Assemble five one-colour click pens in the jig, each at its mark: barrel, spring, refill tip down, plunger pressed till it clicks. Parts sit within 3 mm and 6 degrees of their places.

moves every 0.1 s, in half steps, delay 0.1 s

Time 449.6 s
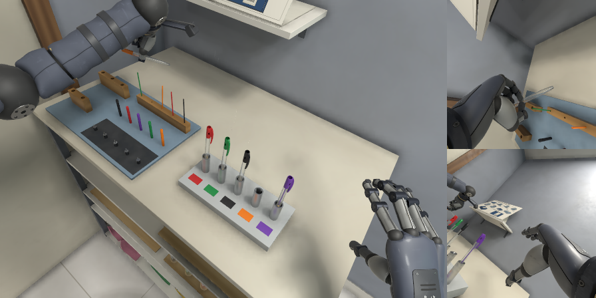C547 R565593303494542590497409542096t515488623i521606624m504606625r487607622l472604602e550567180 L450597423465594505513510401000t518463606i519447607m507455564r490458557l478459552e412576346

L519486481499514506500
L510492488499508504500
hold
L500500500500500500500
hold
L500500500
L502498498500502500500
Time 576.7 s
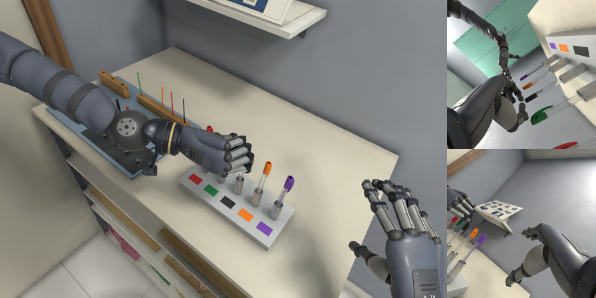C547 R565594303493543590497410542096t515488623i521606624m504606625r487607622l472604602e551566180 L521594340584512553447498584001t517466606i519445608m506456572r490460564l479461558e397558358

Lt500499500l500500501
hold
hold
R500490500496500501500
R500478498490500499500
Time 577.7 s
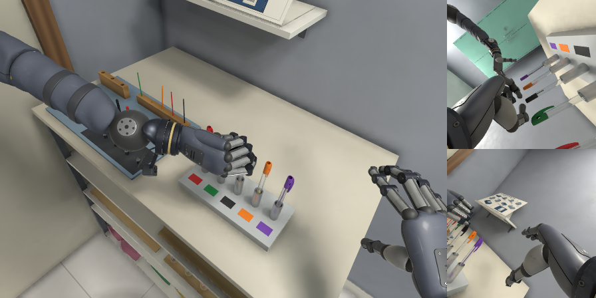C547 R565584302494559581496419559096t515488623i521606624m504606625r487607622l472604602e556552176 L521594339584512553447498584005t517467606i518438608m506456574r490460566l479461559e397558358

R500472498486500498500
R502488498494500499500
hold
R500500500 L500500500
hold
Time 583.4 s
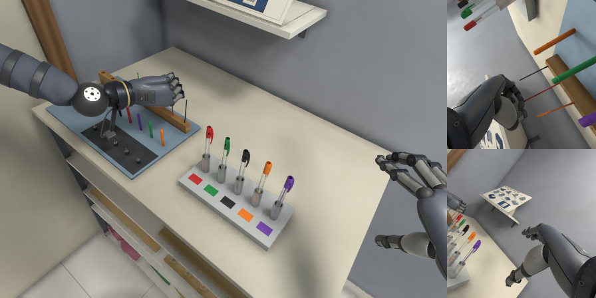C547 R565578301495568573495427568096t515488623i521606624m504606625r487607622l472604602e558542175 L474603403527519594404500527000t517461606i519448608m506456570r490459562l479461556e370551356

L508416487500504500500e483452507
L516410473500506500500e487454506
L526410460500508500500e493456507
L536422444502514500500
L546442429502520500500
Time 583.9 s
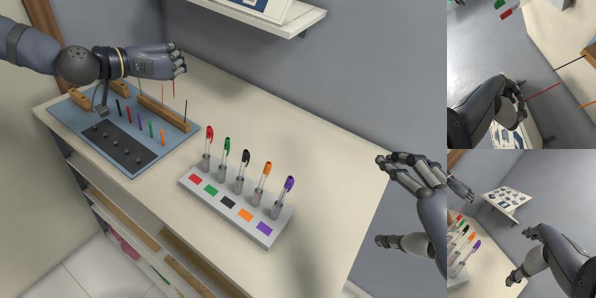C547 R565578301495568573495427568096t515488623i521606624m504606625r487607622l472604602e558542175 L478581398531519593405500531000t517461606i519448608m506456570r490459562l479461556e366539358

L553460419502526500500
L556470415500526500500
L556474413500526500500
L556476413502524500500e543488516
L556478415502524500500
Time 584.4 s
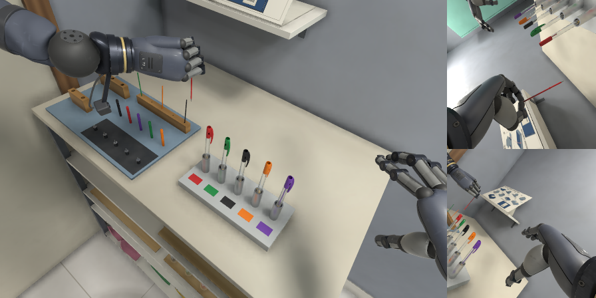C547 R565578301495568573495427568096t515488623i521606624m504606625r487607622l472604602e558542175 L492569376550519585414499551000t517461606i519448608m506456570r490459562l479461556e372536360

L558482413500524502500
L555490417500524502500
L549494424502522500500
L540504440500518500500
L525512462500512500500e531506504
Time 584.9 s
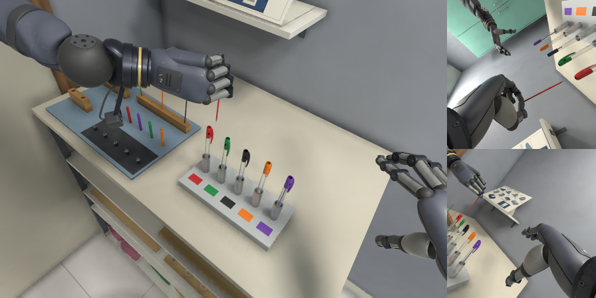C547 R565578301495568573495427568096t515488623i521606624m504606625r487607622l472604602e558542175 L509565352568518571428498569000t517461606i519448608m506456570r490459562l479461556e388535364

L512514482
hold
hold
hold
L500500500
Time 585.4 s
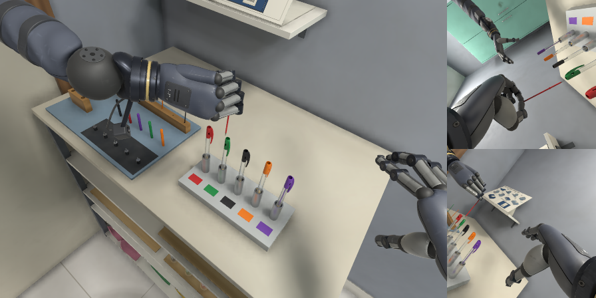C547 R565578301495568573495427568096t515488623i521606624m504606625r487607622l472604602e558542175 L511568348570518569430498572000t517461606i519448608m506456570r490459562l479461556e390536364

L502500502498500498500
L505502505493500497500
L505512507492500497500
L503526504
L500544500
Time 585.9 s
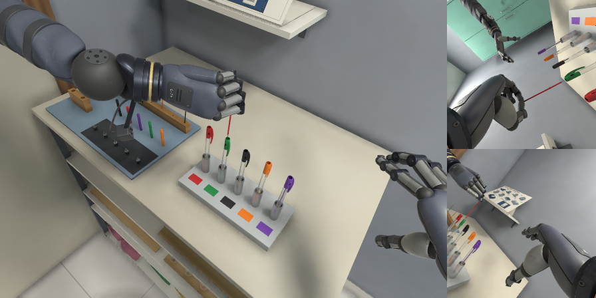C547 R565578301495568573495427568096t515488623i521606624m504606625r487607622l472604602e558542175 L512570349571520568430502572000t517461606i519448608m506456570r490459562l479461556e390539364

L498562498
L498572498498500500500
L500574498e500554484
L499566496e502544486
L500548498
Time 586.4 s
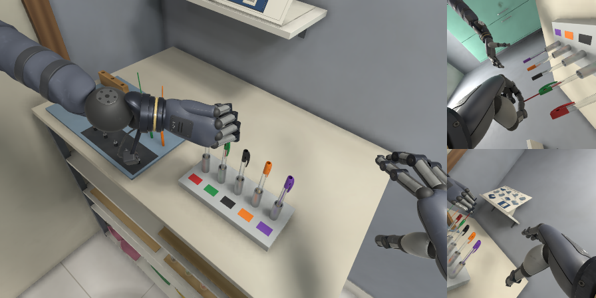C547 R565578301495568573495427568096t515488623i521606624m504606625r487607622l472604602e558542175 L512587349571520568430503572000t517461606i519448608m506456570r490459562l479461556e390551361

L498528500
hold
L500502498
hold
L500500500
L500502500502500500500
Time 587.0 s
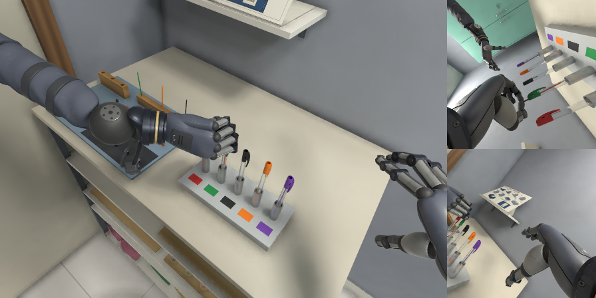C547 R565578301495568573495427568096t515488623i521606624m504606625r487607622l472604602e558542175 L512592348571520568430503572000t517461606i519448608m506456570r490459562l479461556e390556359

L500506498
L499510496t501498500i501503498
L498510498
L500508500
L500506500
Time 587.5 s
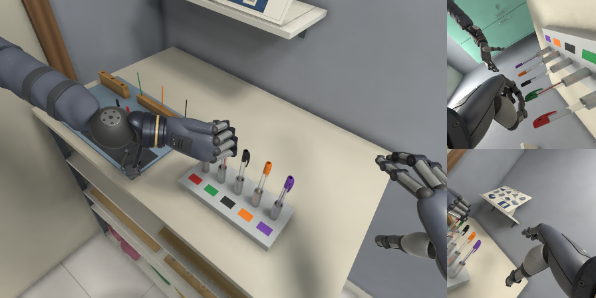C547 R565578301495568573495427568096t515488623i521606624m504606625r487607622l472604602e558542175 L512594348571520568430502572000t518461607i520448608m506456570r490459562l479461556e390558358

L500504500
L500502500502500500500
hold
L498500500504500499500
L498500500504500501500
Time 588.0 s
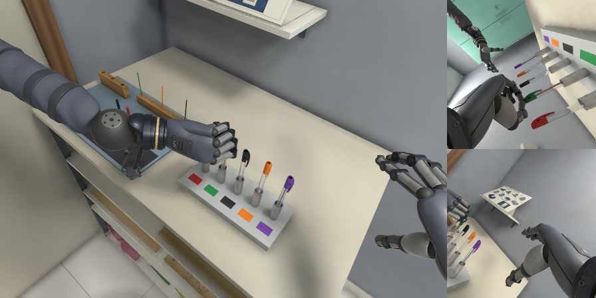C547 R565578301495568573495427568096t515488623i521606624m504606625r487607622l472604602e558542175 L512594348571519568430501572000t518461607i520448608m506456570r490459562l479461556e390558358

L498500500504500501500
L500500500504500501500
L500502500504500501500
L500500500
hold
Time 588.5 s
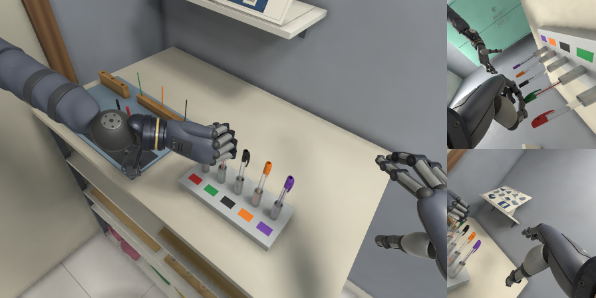C547 R565578301495568573495427568096t515488623i521606624m504606625r487607622l472604602e558542175 L511595348571517569430498572000t518461607i520448608m506456570r490459562l479461556e390558358

hold
L498498500
L498496500
L500494500
L500492500
L500490500
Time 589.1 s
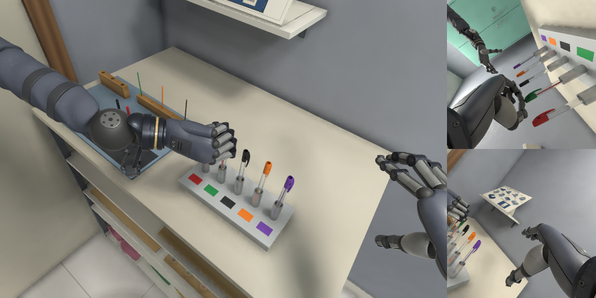C547 R565578301495568573495427568096t515488623i521606624m504606625r487607622l472604602e558542175 L511594348570517569430498572000t518461607i520448608m506456570r490459562l479461556e390557358

L500488500
L500486500
L500484500498500498500
hold
hold
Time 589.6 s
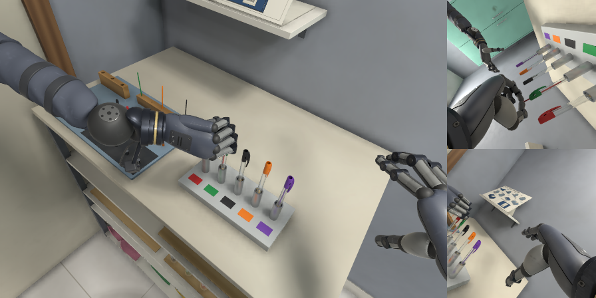C547 R565578301495568573495427568096t515488623i521606624m504606625r487607622l472604602e558542175 L511591348571517569430498572000t518461607i520448608m506456570r490459562l479461556e390555359

hold
L500504500498500500500t500495497i501505497m500500499r500500499l500499499
L500510502496500499500m500500497r500500497l500499498
Li500505497
L500504500m500500497r500499497l500499498
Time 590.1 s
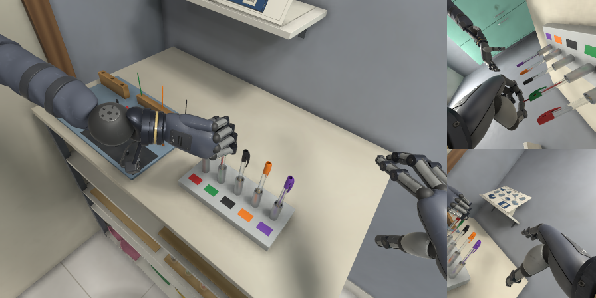C547 R565578301495568573495427568096t515488623i521606624m504606625r487607622l472604602e558542175 L511592348571518568430501572000t518461607i520448608m506456568r490459560l479460555e389556359

Lm500500497r500499497l500499498
Ll500499498
Lm500499498r500499498l500499498
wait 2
L500504500
L500508500502500502500
